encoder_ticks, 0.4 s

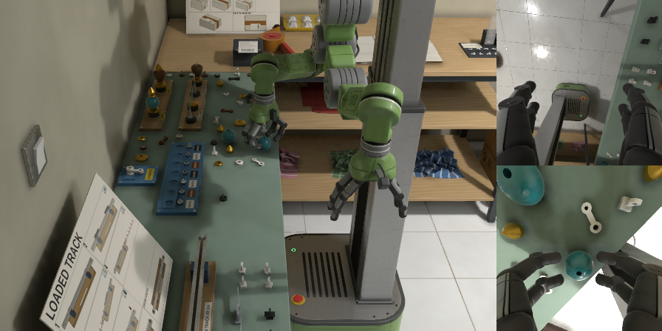R joints -46 -30 32 102 132 132 -41, 263 -11 23, 0 -1 -100, -79 -62 1, 46, tips 19 -31 131, 18 31 131, -18 31 130, -18 -31 131. L joints 94 -31 93 54 111 159 -160, 53 565 209, 0 0 -100, 100 7 0, 126, tips 18 74 147, 18 -74 147, -18 -74 147, -18 74 147. Torso joints 741. Base. Camera 305 1602 1016, 0 -83 -56, -100 0 -1
1529,1708,2409,3212,3546,3547,1586,46,19,-31,131,18,31,131,-18,31,130,-18,-31,131,3121,1696,3108,2667,3309,3854,229,126,18,74,147,18,-74,147,-18,-74,147,-18,74,147,741,0,0,2048

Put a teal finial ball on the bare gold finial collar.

1529,1714,2391,3209,3566,3517,1606,46,19,-31,131,18,29,131,-18,30,130,-18,-30,131,3121,1696,3108,2667,3309,3854,230,126,18,74,147,18,-74,147,-18,-74,147,-18,74,147,741,0,0,2048
